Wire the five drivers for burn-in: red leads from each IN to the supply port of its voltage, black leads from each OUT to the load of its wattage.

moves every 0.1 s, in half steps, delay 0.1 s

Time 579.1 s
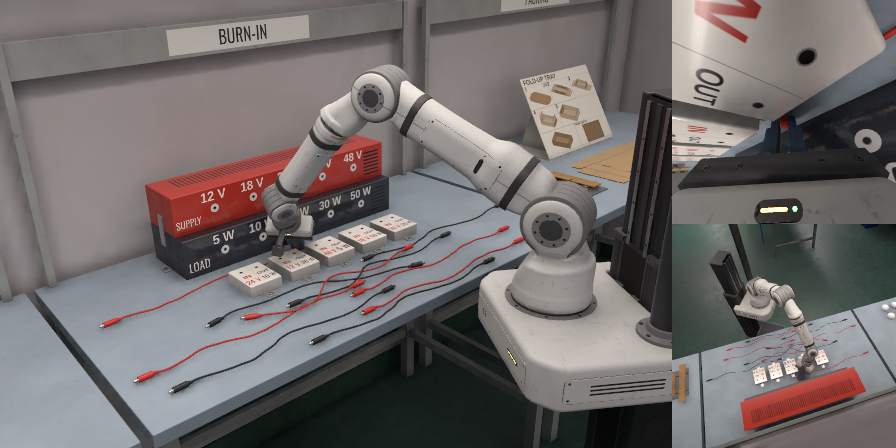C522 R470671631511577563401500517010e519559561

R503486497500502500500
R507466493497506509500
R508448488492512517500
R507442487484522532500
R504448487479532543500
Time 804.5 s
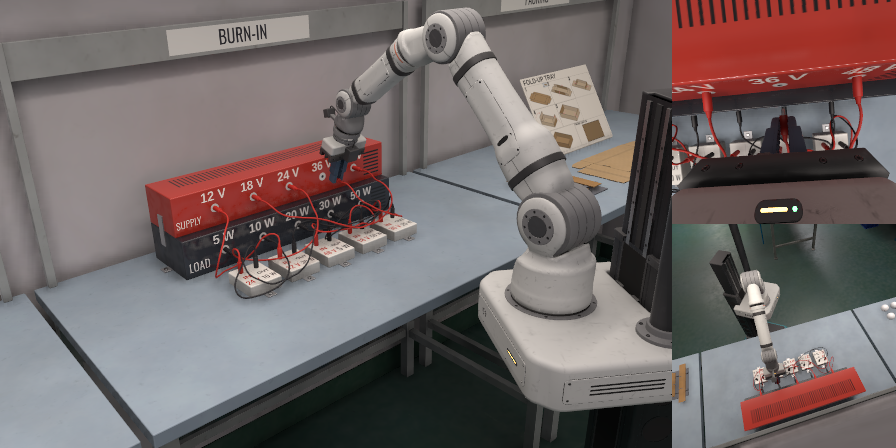C522 R494636655478594527578500562011e554536573

R496502507
R499498501501500501500
R499500501
hold
hold
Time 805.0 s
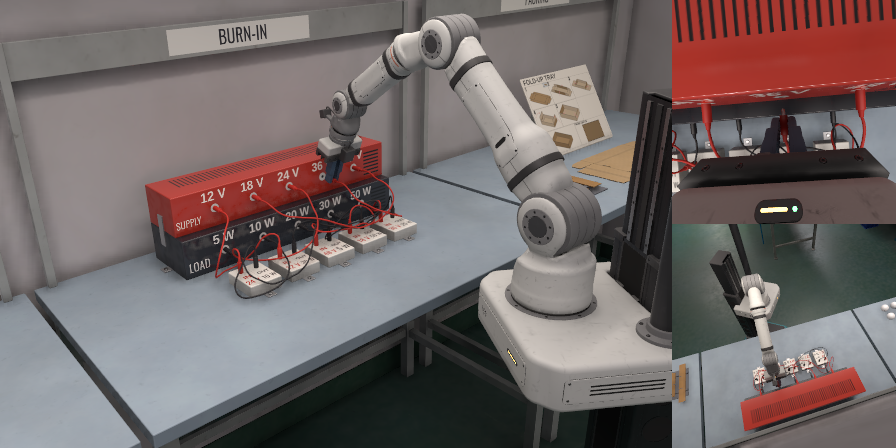C522 R492637658478593528578500563011e553538575

hold
R495498506
R489500512
R489502512
R492500509
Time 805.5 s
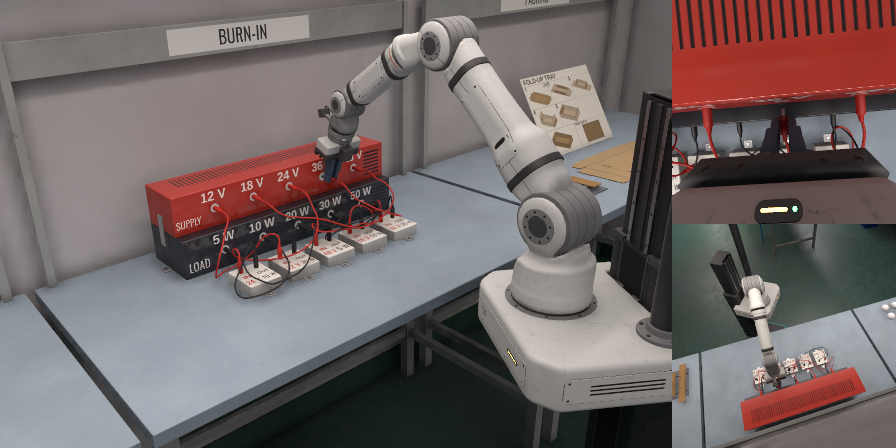C522 R491637659478593528578500563011e552539576

R493498507
R492498509
R490500510
R491500513
R488502516
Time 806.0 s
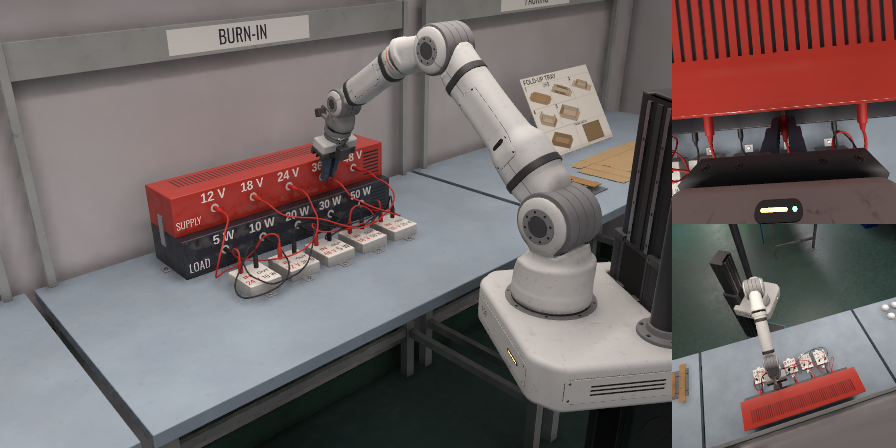C522 R489636662478594528578500563011e551542577

R487502517
R488502516
R492500512
R493500510
R495502506
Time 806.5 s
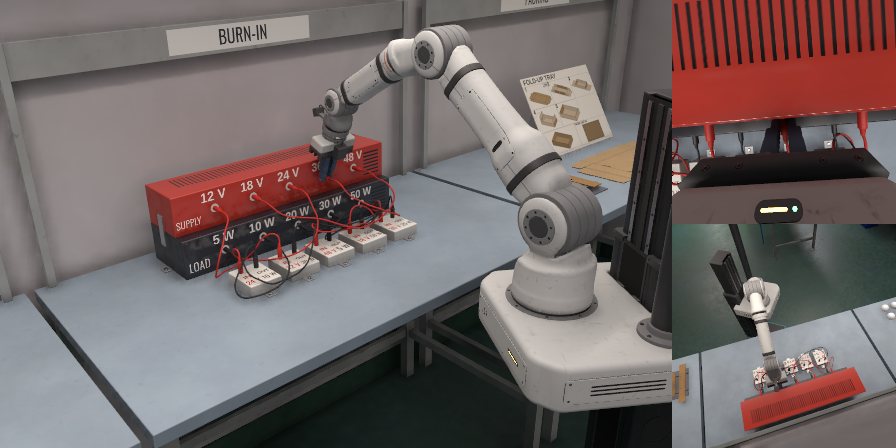C522 R488636663479594527578500563011e550544579

R497500503
R500500500
R501500499
hold
hold
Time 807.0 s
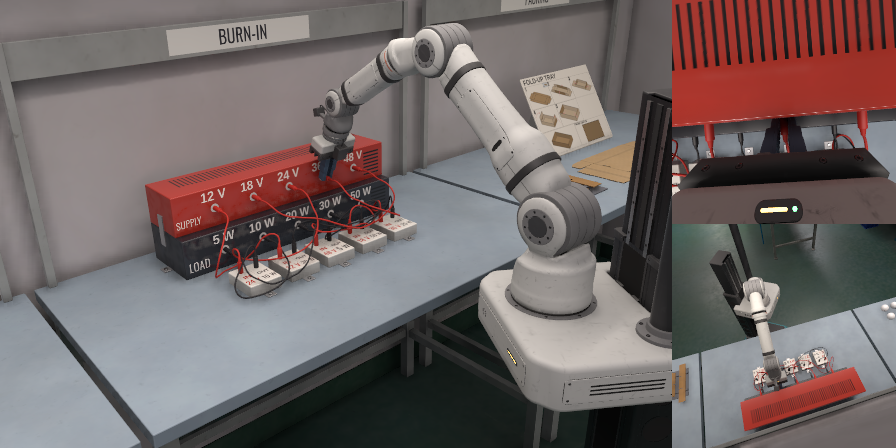C522 R488637663478593528578500563011e550542578

R499500501
R497500503499500499512
hold
R499500501
hold
hold
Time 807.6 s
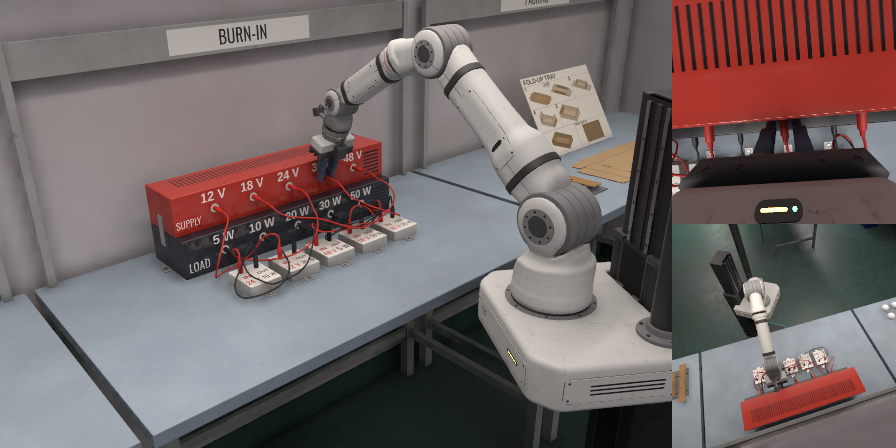C522 R488637663478594528578500563023e550543578

hold
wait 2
R503494497
R505484494
R512460487
R520436475501500501500
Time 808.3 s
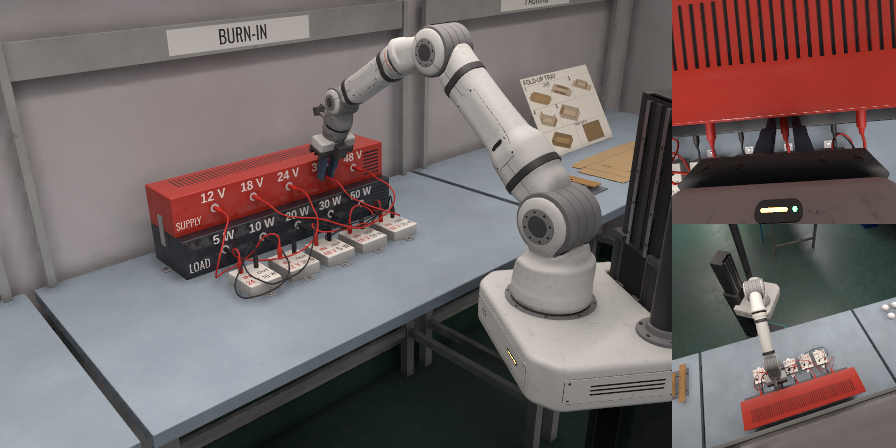C522 R488635663478594528578500563023e551542577

R531416455507502504500
R540408439512502508500
R545416422516502509500
R549430412517502511500
R551442403516502512500
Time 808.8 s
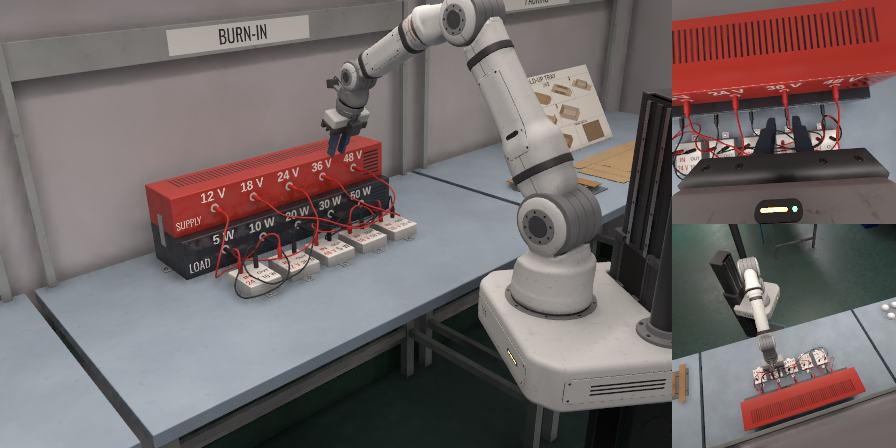C522 R497614649474589536579499562023e563524560

R553452399516500512500
R551460398516498515500
R551462398516498515500
R549466403515498514500
R542470416510496512500
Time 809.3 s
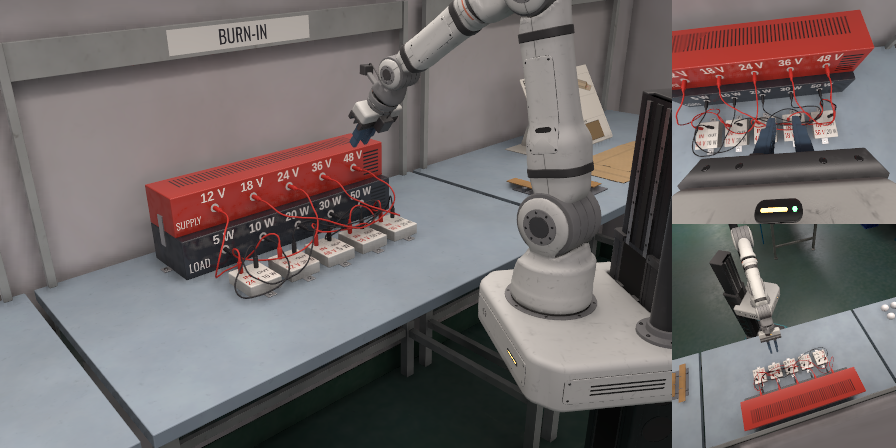C522 R511601621462578550579499561023e585510529

R529480439505498507500
R518488463501498501500
R506494481
R503498491500500500500
R501498496
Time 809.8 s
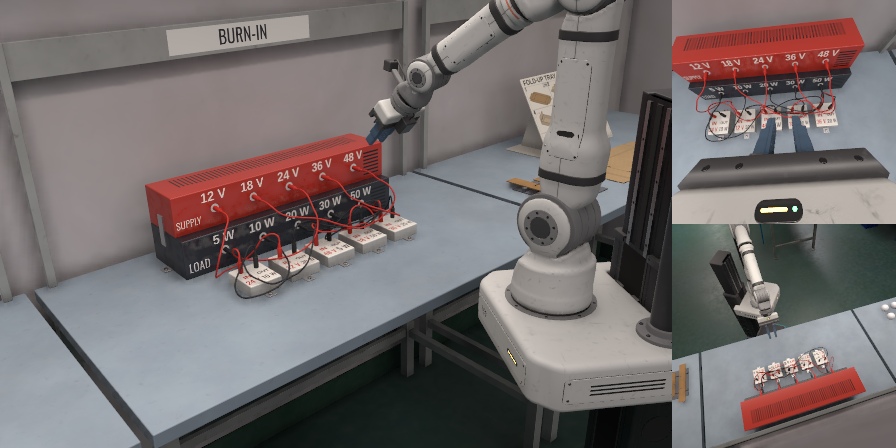C522 R519596606457572554578500563023e598509514

hold
hold
hold
hold
hold
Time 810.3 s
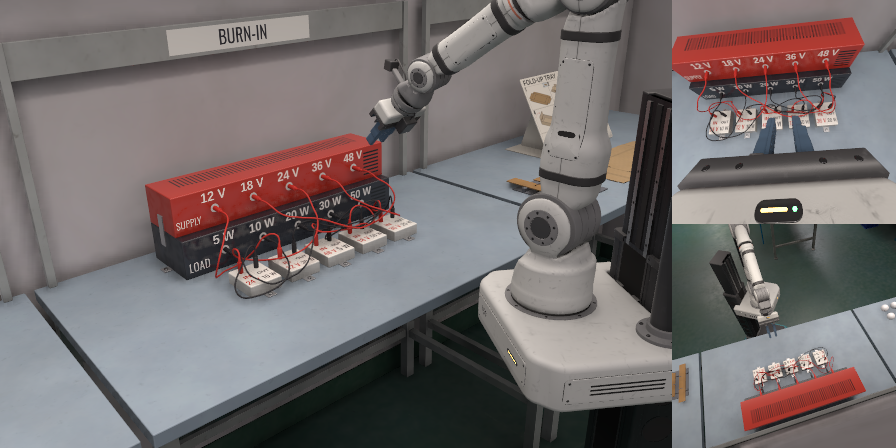C522 R519596606457572554578500563023e599509513

hold
hold
hold
hold
hold
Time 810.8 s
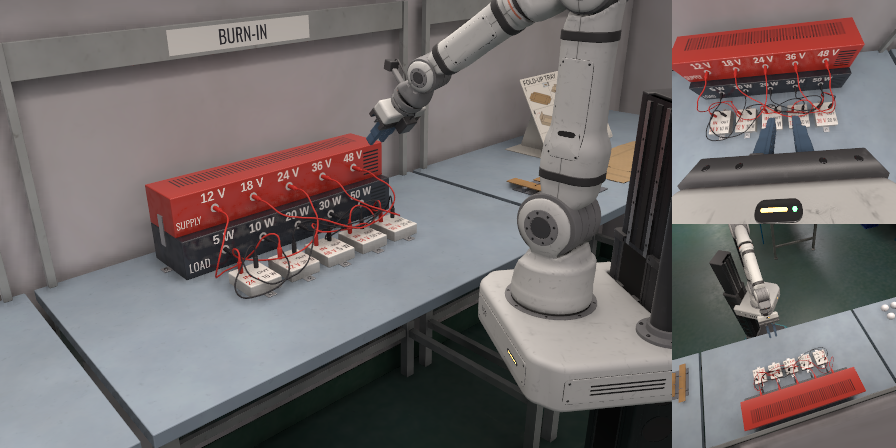C522 R519596606457572554578500563023e599509513

done
